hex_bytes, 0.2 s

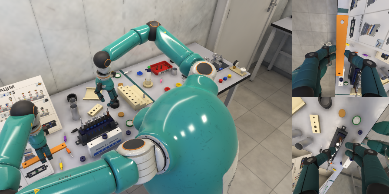R -161 726 756, -1 100 0, 91 1 -42, 23, tips 0 -20 145, 12 20 146, -12 20 146. L -355 730 456, 0 100 -1, -60 0 80, 17, tips 0 17 145, 12 -16 146, -12 -16 146. Base. Camera 924, 3 67 74, 100 -4 0

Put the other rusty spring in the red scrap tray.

804804812800800800D16800800800800800800800800800800800800800800800FCD800800800800800800800800800800800800
